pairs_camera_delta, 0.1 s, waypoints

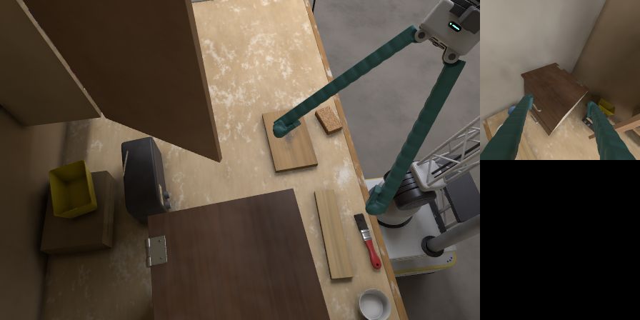R 159 13 622, -53 72 45, -75 -65 16, 190. Camera 1154, -4 -45 -89

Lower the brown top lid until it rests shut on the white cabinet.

done
